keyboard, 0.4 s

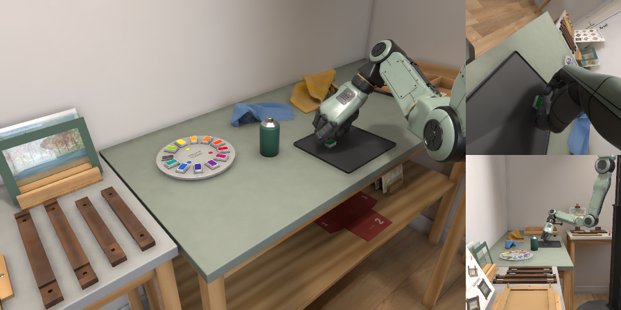R 256 507 880, -13 94 30, -86 5 -52, 17, tips 22 31 129, 23 82 131, 8 52 89, -13 49 79. Base. Camera 530, -2 53 85, 100 5 0

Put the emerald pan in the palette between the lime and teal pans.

> d1 f11 w1
